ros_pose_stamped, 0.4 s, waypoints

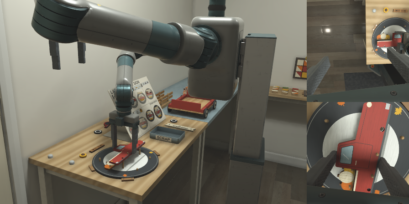R 404 89 63, 0 0 -100, -99 10 0, 92. L 485 330 479, 0 0 -100, 0 -100 0, 128. Base. Camera -116 1121 636, 33 -90 -29, -93 -36 2
right_pose: {position: {x: 0.4039, y: 0.0894, z: 0.0632}, orientation: {x: -0.669, y: 0.743, z: 0.001, w: 0.001}}
right_gripper: {position: 0.0923}
left_pose: {position: {x: 0.4853, y: 0.3304, z: 0.4788}, orientation: {x: 1.000, y: 0.000, z: -0.001, w: 0.001}}
left_gripper: {position: 0.1280}
base: {forward: 0.0000, left: 0.0000, turn_left: 0.000}

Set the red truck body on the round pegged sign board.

right_pose: {position: {x: 0.4020, y: 0.0890, z: 0.0606}, orientation: {x: -0.669, y: 0.743, z: 0.002, w: 0.000}}
right_gripper: {position: 0.0825}
left_pose: {position: {x: 0.4852, y: 0.3299, z: 0.4784}, orientation: {x: 1.000, y: 0.000, z: 0.000, w: 0.000}}
base: {forward: 0.0001, left: 0.0000, turn_left: 0.000}
